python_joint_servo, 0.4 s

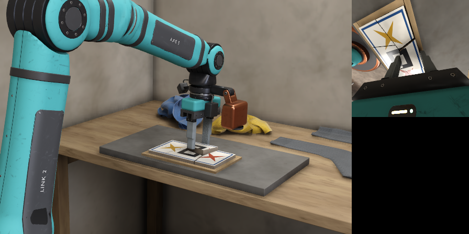R joints -6 7 103 0 74 96, 696 72 52, -7 -1 -100, 100 0 -7, 51. Camera -461 -848 532, 73 63 -27, 66 -75 2
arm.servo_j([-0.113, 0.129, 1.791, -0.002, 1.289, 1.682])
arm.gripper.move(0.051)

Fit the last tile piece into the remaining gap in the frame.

arm.servo_j([-0.113, 0.137, 1.797, -0.002, 1.288, 1.682])
arm.gripper.move(0.041)
